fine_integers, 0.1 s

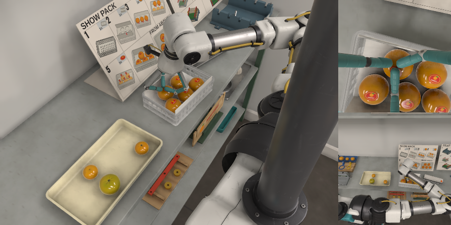R 478 -340 874, 22 -1 -97, -26 -96 -5, 7, tips 0 -11 167, 8 5 167, -8 5 165. Base. Camera 15 230 1628, 39 -52 -76, -79 -61 1
47819,-34031,87437,-30703,4136,-3465,739,0,-1078,16733,846,546,16698,-788,519,16502,0,0,0

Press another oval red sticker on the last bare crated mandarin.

47876,-34016,87205,-30690,4132,-3438,1247,0,-1013,16680,1087,564,16838,-1308,723,16962,10,-10,0
